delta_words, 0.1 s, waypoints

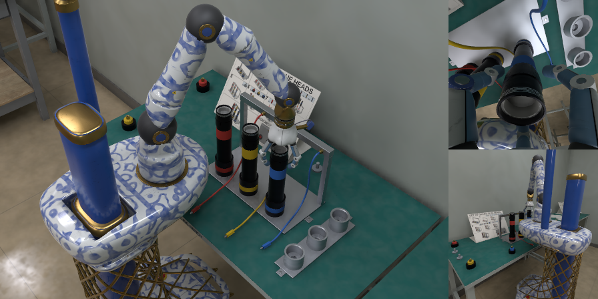R 169 1159 1210, -2 100 1, -19 1 -98, 66, tips 0 -41 147, 35 21 147, -36 21 147. Base. Camera 2132, 0 68 73, 100 0 0

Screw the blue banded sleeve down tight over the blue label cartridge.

R right 0 tipaway 1 ccw 39t500499500i500501500m501499500 B500500500
